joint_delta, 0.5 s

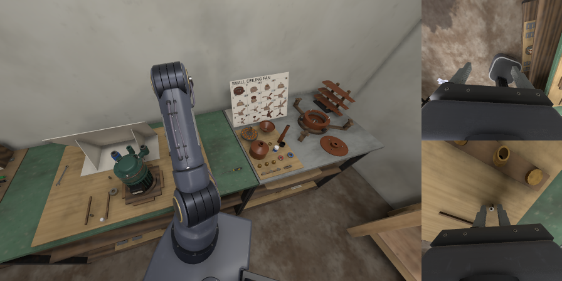R joints 47 32 -23 118 15 14 -48, 199 -496 33, 0 0 -100, -50 -87 0, 25. L joints -33 32 -77 86 16 73 -26, 436 399 324, 0 -1 -100, 26 -96 1, 92. Torso joints 565. Base. Head -76 52. Camera -10 -74 792, 14 -60 -78, -97 -24 0

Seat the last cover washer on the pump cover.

R500500500500500500500475 B500500500
